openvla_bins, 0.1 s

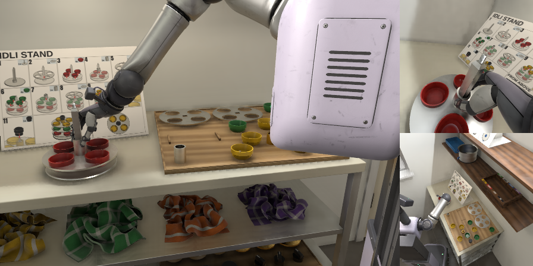R -302 20 836, -34 94 2, -70 -26 67, 24, tips 14 24 104, 20 60 105, 5 60 105, -8 36 47. Base. Camera 384, 0 -94 -35

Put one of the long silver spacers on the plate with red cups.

128 128 128 128 128 128 28 127 123 130 129 131 129 128 130 129 128 128 128 128 128 128
